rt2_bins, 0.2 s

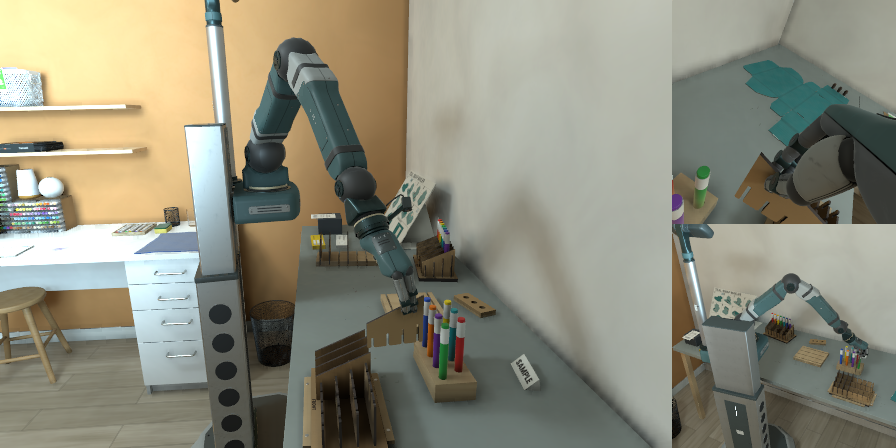R 270 -607 206, 28 -1 -96, -8 -100 -1, 0, tips 15 39 124, 20 53 126, 5 53 124. Base. Camera 12 -1239 534, 19 95 -26, 98 -21 -2

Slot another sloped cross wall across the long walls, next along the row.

0 127 128 128 128 128 128 255 128 128 128 128 128 128 128 128 128 128 128 128
